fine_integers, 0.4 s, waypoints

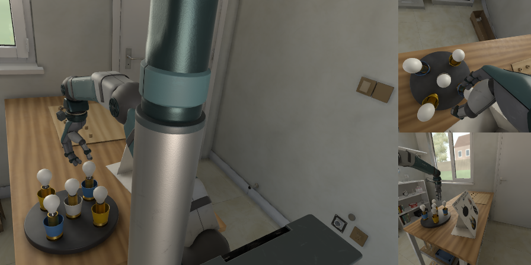R 637 70 226, -53 -30 -80, 69 39 -60, 56, tips 15 12 124, 22 82 125, 4 82 125. Base. Camera -235 280 796, 71 -55 -44, -55 -82 14
63739,7046,22602,-13624,-23378,7858,5573,1452,1152,12445,2167,8221,12550,421,8229,12523,0,0,0

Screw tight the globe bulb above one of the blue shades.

64635,5937,22939,-1959,-29306,9834,5564,1461,1149,12441,2163,8215,12552,425,8209,12520,1,0,0
